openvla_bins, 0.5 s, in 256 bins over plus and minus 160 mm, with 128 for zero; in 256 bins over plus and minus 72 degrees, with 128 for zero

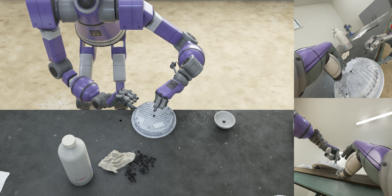R -50 23 1266, 82 44 -36, 1 -65 -76, 50, tips 15 14 125, 21 79 125, 4 79 125, -12 80 122. L 38 44 1191, -36 84 41, 60 -13 79, 0, tips 21 -44 80, 18 -47 124, 6 -44 74, -10 -40 67. Camera 1003, 1 -65 -76

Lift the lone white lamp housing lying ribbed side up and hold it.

128 128 128 128 128 128 133 128 128 128 128 128 128 128 128 128 128 128 128 125 132 126 129 129 128 0 128 128 128 128 128 128 128 128 128 128 128 128
